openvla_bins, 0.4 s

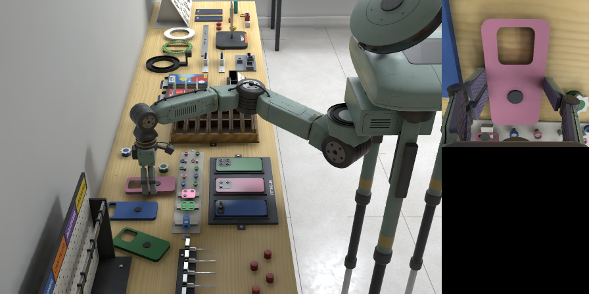R -231 113 1805, 1 83 56, -4 -56 83, 78. Base. Camera 1120, -1 -83 -55

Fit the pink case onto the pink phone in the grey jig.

179 108 114 128 129 129 144 128 128 128
